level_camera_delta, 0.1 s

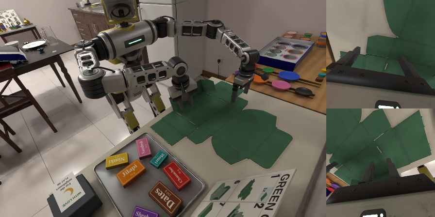R 57 487 592, 17 98 11, -94 19 -30, 35. L 347 558 725, -4 100 -2, -76 -5 -64, 110. Base. Camera 604, -6 64 77, 99 10 0

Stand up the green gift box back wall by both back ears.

R518526465491472508540 L500500500500500499500 B500500500
